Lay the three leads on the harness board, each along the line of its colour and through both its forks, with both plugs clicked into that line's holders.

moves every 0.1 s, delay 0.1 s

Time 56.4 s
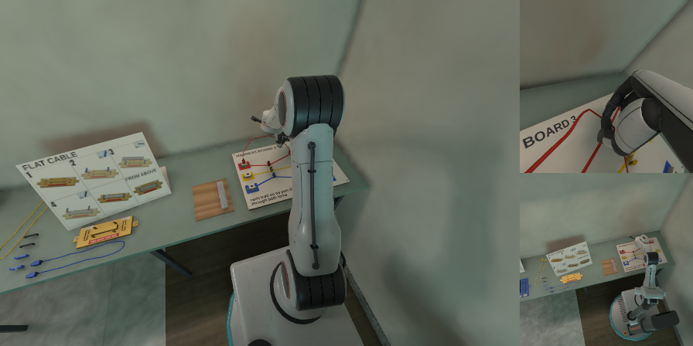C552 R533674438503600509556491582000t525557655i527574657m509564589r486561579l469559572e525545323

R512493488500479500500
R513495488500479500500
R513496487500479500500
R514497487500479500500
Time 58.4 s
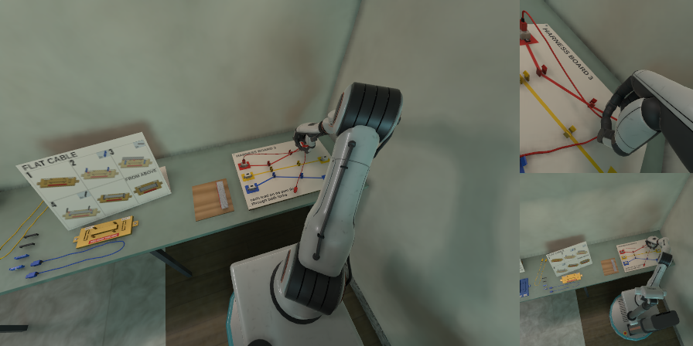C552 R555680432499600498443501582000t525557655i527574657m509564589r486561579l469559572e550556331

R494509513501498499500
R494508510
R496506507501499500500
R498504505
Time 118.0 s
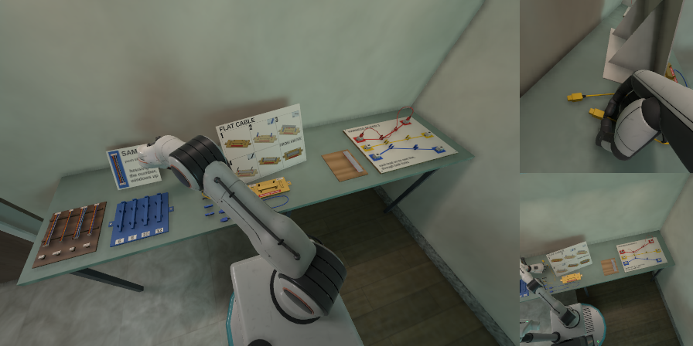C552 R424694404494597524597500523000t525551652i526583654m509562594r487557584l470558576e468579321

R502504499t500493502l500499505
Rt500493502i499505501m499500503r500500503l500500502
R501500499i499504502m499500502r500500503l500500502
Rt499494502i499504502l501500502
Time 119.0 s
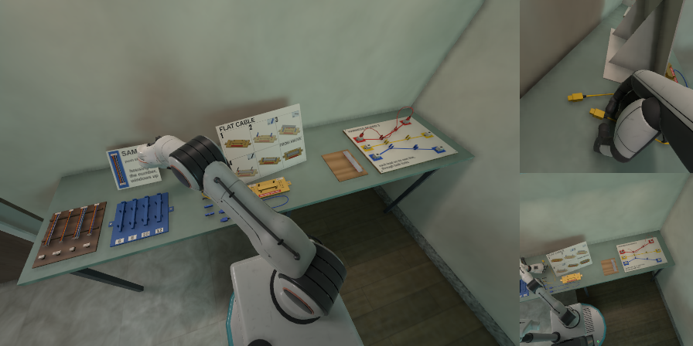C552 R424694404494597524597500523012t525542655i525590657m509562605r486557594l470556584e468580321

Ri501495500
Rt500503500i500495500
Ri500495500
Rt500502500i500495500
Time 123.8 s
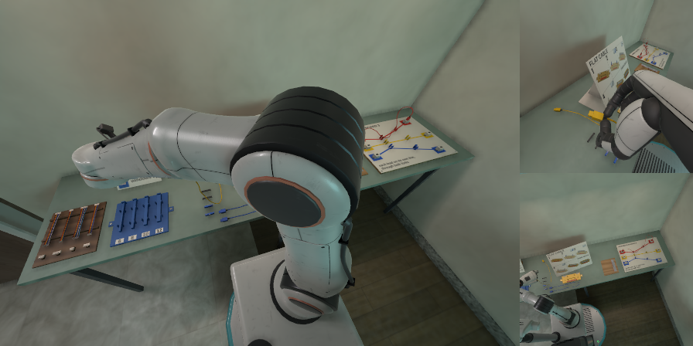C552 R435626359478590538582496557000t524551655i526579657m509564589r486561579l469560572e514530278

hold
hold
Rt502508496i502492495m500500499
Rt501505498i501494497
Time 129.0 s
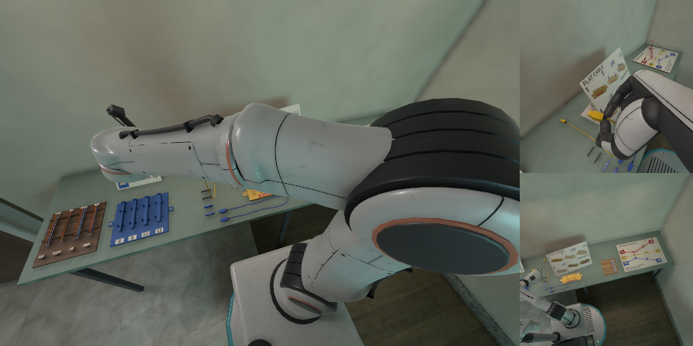C552 R447609360468584544580499560000t524551655i526579657m509564588r486561579l469560572e536528269

R527448506511499511500
R523445506512498511500
R517444504512498511500t501506497i501493496
R511443502512497511500t501507497i501492496
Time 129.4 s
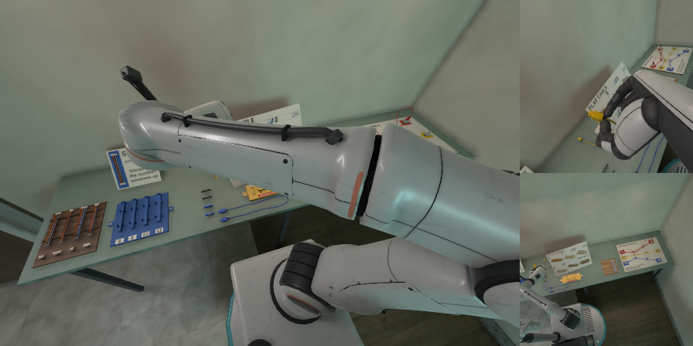C552 R458582364451566557577503563000t524550655i526579657m509564589r486561579l469560572e561535255

R507442501512496510500t501506497i501493496
R505441501512496510500t501507497i502492496
R505441500512497510500t501509496i502491495
R505442500512497509500i502490494
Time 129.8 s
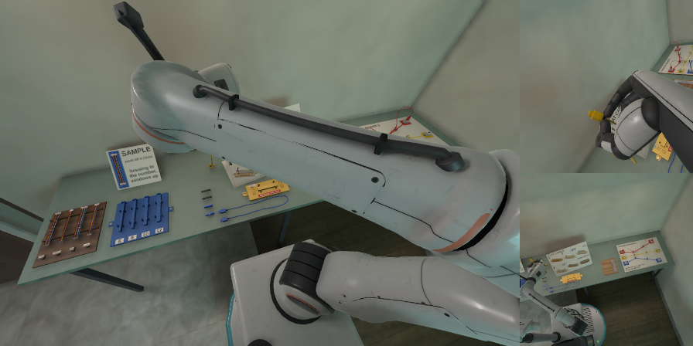C552 R459558364440549563573504568000t524550655i526579657m509564589r486561579l469560572e568539251

R504447500511497508500t502511495i502489493
R504452501510498506500
R504462501508499505500
R503472501506499504500
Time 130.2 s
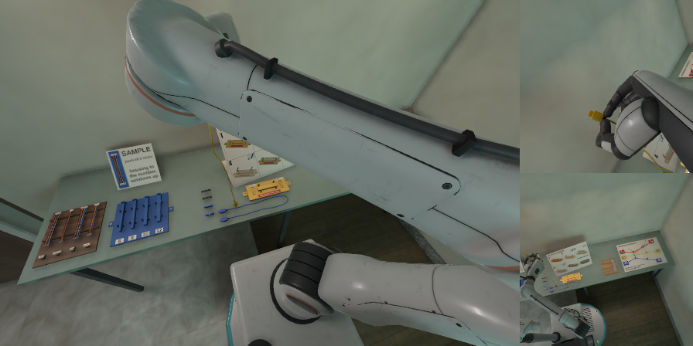C552 R460534364432532567570501571000t524550655i526579657m509564589r486561579l469560572e571541249

R502487501
R502497502502500501500
R502501502
Rt501508496i502492495
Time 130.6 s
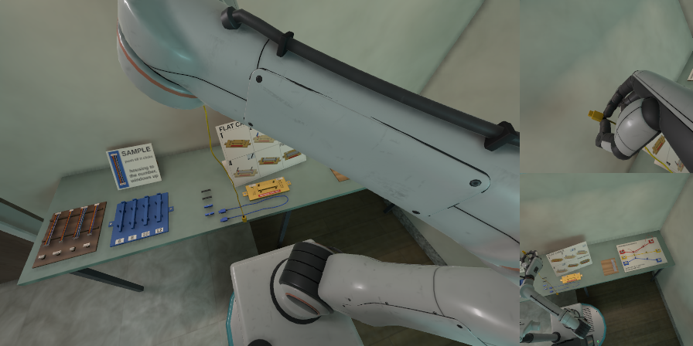C552 R460525364431525568570499572000t525550655i526579657m509564589r486561579l469560572e572542248

Rt501505498i501494497m500501499
hold
hold
R502502502
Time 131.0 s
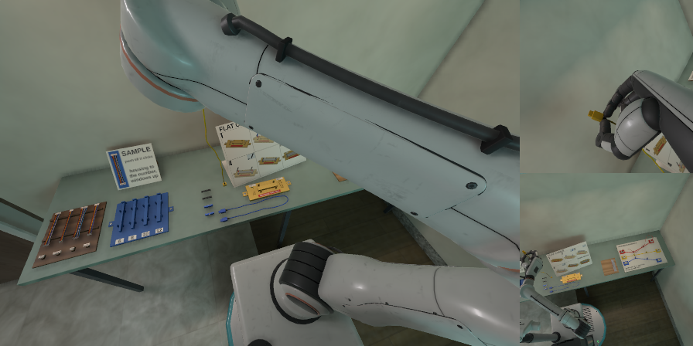C552 R460525364431525568570499572000t525550655i526579657m509565588r486561579l469560572e572542248

hold
hold
hold
hold
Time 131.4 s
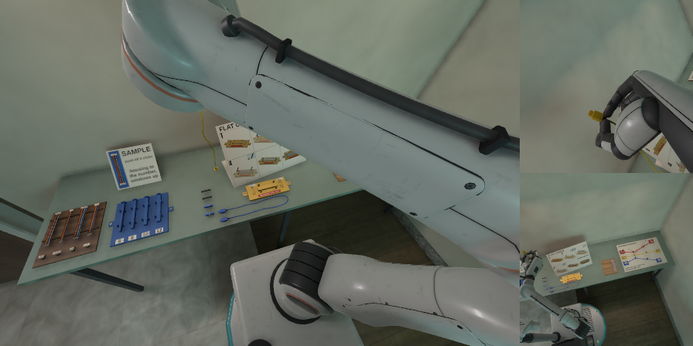C552 R460526364431525568570499572000t525550655i526579657m509565588r486561579l469560572e572542248

hold
hold
hold
hold
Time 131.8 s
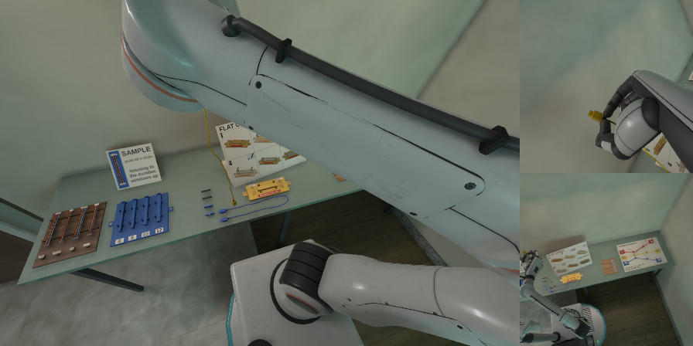C552 R460526364431525568570499572000t525550655i526579657m509565588r486561579l469560572e572542248

hold
hold
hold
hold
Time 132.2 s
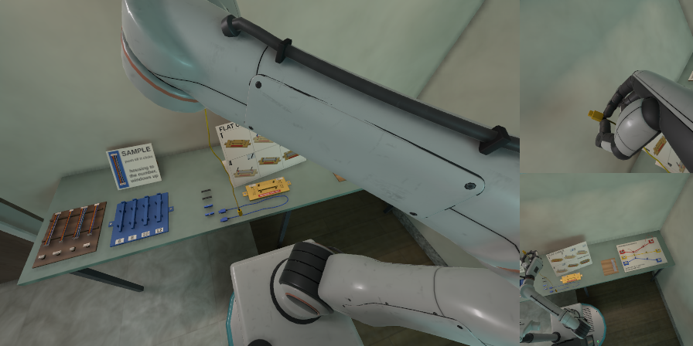C552 R460526364431525568570499572000t525550655i526579657m509565588r486561579l469560572e572542248

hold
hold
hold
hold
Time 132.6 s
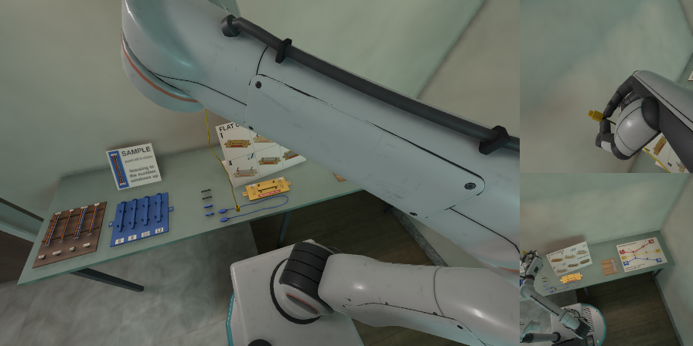C552 R460526364431525568570499572000t525550655i526579657m509565588r486561579l469560572e572542248

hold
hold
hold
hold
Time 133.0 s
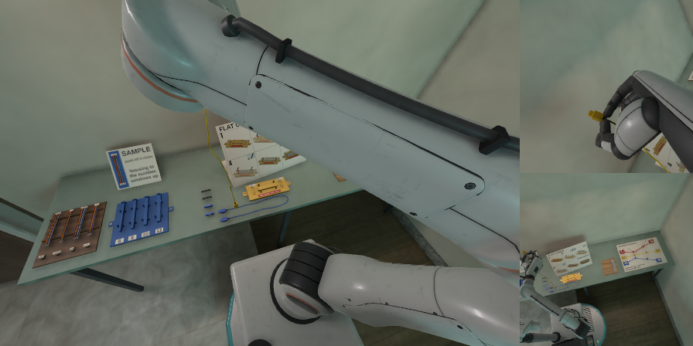C552 R460526364431525568570499572000t525550655i526579657m509565588r486561579l469560572e572542248

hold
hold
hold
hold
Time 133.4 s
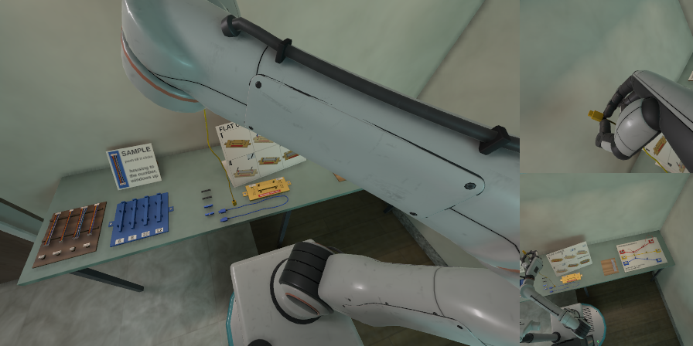C552 R460526364431525568570499572000t525550655i526579657m509565588r486561579l469560572e572542248

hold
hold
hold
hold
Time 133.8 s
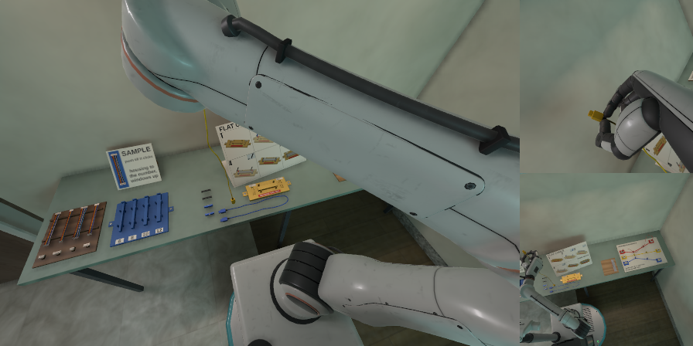C552 R460526364431525568570499572000t525550655i526579657m509565588r486561579l469560572e572542248

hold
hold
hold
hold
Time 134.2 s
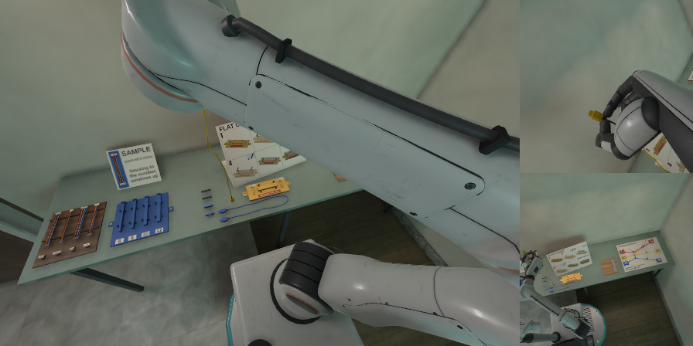C552 R460526364431525568570499572000t525550655i526579657m509565588r486561579l469560572e572542248

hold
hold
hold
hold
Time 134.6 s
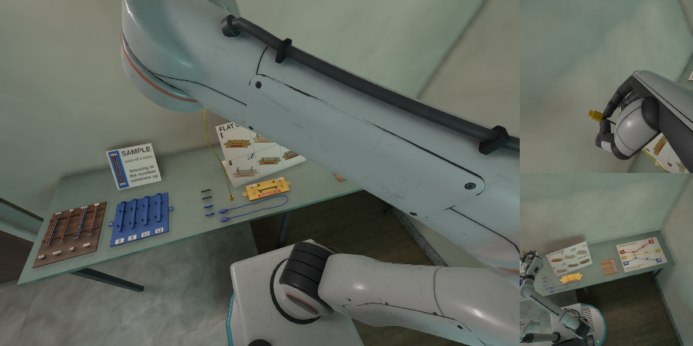C552 R460526364431525568570499572000t525550655i526579657m509565588r486561579l469560572e572542248

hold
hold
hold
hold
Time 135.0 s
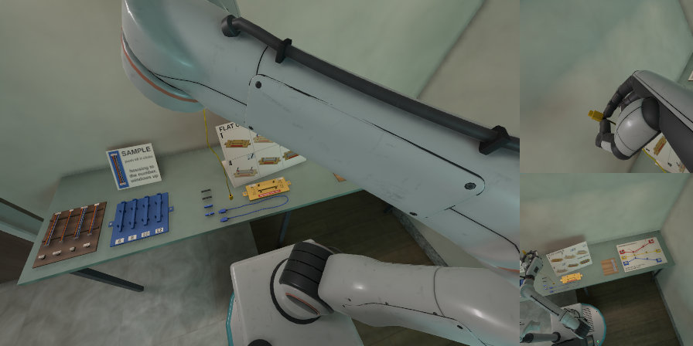C552 R460526364431525568570499572000t525550655i526579657m509565588r486561579l469560572e572542248

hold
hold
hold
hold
